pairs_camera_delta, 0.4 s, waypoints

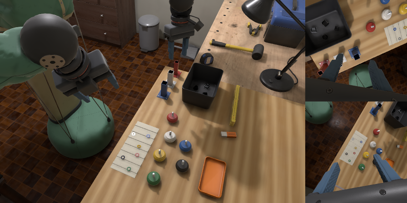R -134 -28 551, 18 34 92, 90 -43 -1, 72. L 101 -190 865, 1 79 61, -86 32 -41, 54. Camera 779, 0 -66 -75

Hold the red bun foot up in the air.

R: position x=+67 y=-13 z=+44 rotation rx=+11.5 ry=+13.4 rz=+12.7 | L: position x=+0 y=+1 z=+1 rotation rx=+0.1 ry=+0.3 rz=+0.4 grip=-16
